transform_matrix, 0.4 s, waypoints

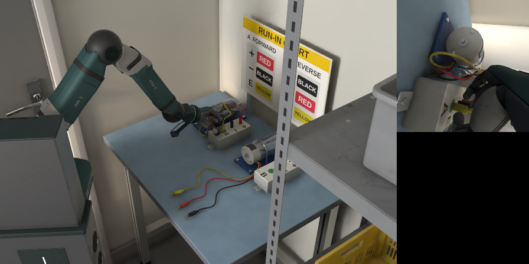R 366 -543 64, -16 -76 -63, 97 -23 3, 16, tips 17 25 106, 17 69 108, 7 44 72. Base. Camera -992 -444 1074, 80 0 -60, -3 -100 -3
matrix: 0.168 0.973 -0.160 0.366 0.609 -0.230 -0.759 -0.543 -0.775 0.030 -0.631 0.064; gripper: 0.016; thumb: 0.017 0.025 0.106; index: 0.017 0.069 0.108; middle: 0.007 0.044 0.072
base: 0.000 0.000 0.000

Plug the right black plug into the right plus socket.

matrix: 0.055 0.976 -0.213 0.343 0.680 -0.193 -0.707 -0.507 -0.731 -0.106 -0.674 0.101; thumb: 0.017 0.025 0.107; middle: 0.007 0.044 0.074
